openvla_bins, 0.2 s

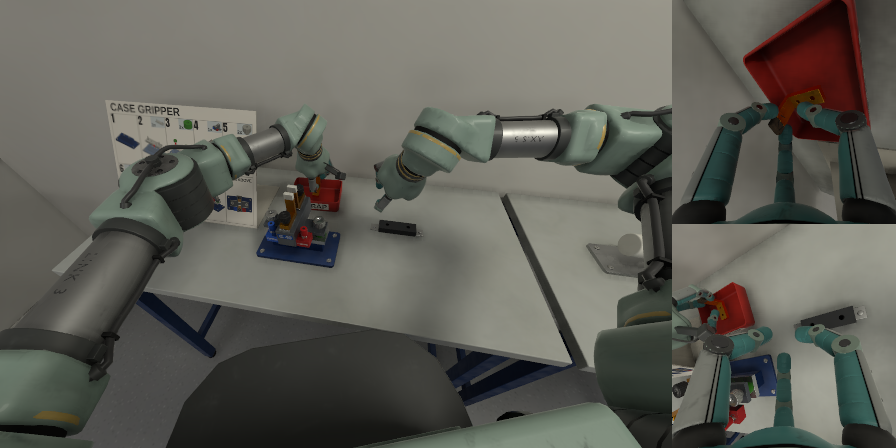R 117 -71 571, -10 19 98, 47 87 -12, 31, tips 0 -24 147, 21 11 146, -21 12 146. L -59 -141 736, 2 24 97, -8 97 -24, 24, tips 0 26 147, 16 -7 148, -16 -7 148. Base. Camera 504, 0 -69 -73

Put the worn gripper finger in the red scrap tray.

128 128 128 128 128 128 56 128 128 128 128 128 128 128 128 128 128 134 134 128 128 128 18 128 128 128 128 128 128 128 128 128 128 128 128
